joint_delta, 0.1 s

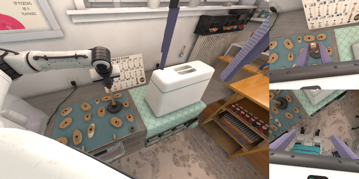R joints 140 15 -101 84 -42 99 -112, 370 -36 516, 0 0 -100, 0 -100 0, 128. L joints 93 59 -92 121 62 -96 102, 484 328 265, 38 34 -86, 67 -74 0, 31. Torso joints 389. Base. Camera 146 29 631, 67 25 -70, 35 -94 0

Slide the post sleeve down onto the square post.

R500500500499500501500500 L451500479498448538521493 B500500500
